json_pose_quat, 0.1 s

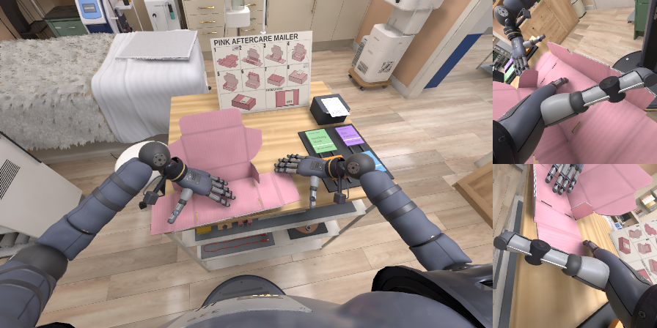R 465 -261 860, 18 1 -98, 53 84 11, 96, tips 122 2 32, 27 143 97, 4 152 105, -18 145 97, -40 123 85. L 426 100 885, 3 13 -99, 22 97 13, 96, tips 122 -1 31, 28 -139 102, 0 -154 101, -18 -140 103, -39 -123 85. Base. Head -8 54. Camera 122 -10 1481, 58 -8 -81, -14 -99 0
{"right": {"position": [0.465, -0.261, 0.860], "rotation": [0.087, 0.282, 0.955, 0.031], "gripper": 0.096, "thumb": [0.122, 0.002, 0.032], "index": [0.027, 0.143, 0.097], "middle": [0.004, 0.152, 0.105], "ring": [-0.018, 0.145, 0.097], "little": [-0.040, 0.123, 0.085]}, "left": {"position": [0.426, 0.100, 0.885], "rotation": [0.010, 0.111, 0.992, 0.065], "gripper": 0.096, "thumb": [0.122, -0.001, 0.031], "index": [0.028, -0.139, 0.102], "middle": [0.000, -0.154, 0.101], "ring": [-0.018, -0.140, 0.103], "little": [-0.039, -0.123, 0.085]}, "base": [0.000, 0.000, 0.000], "head": [-0.141, 0.944]}

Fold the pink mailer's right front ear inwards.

{"right": {"position": [0.446, -0.272, 0.878], "rotation": [0.067, 0.242, 0.967, 0.041], "thumb": [0.122, 0.001, 0.031], "index": [0.032, 0.141, 0.099], "middle": [0.013, 0.152, 0.103], "ring": [-0.017, 0.145, 0.096], "little": [-0.039, 0.123, 0.085]}, "left": {"position": [0.422, 0.098, 0.900], "rotation": [0.008, 0.081, 0.994, 0.078], "index": [0.027, -0.141, 0.099], "middle": [0.012, -0.144, 0.111], "ring": [-0.017, -0.141, 0.102]}}
